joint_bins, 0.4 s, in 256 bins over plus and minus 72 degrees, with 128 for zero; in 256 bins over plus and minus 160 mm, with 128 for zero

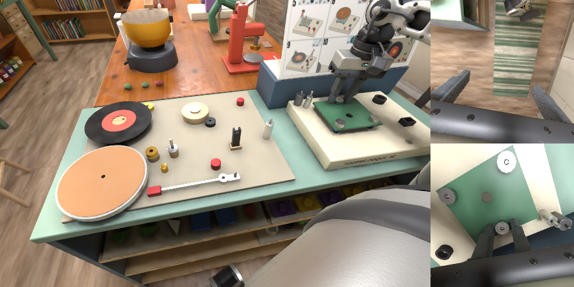R joints 82 99 -81 93 -89 91 -150, 308 -567 76, 0 0 -100, 58 81 0, 29. L joints 128 85 -97 124 111 -113 103, 291 350 211, 0 0 -100, -87 50 0, 110. Torso joints 319. Base. Head -32 48. Camera 107 -42 390, 57 -35 -74, -53 -85 0

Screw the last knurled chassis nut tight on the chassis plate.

126 128 130 128 128 128 126 26 128 128 128 128 128 128 128 255 128 128 128 128 128 128
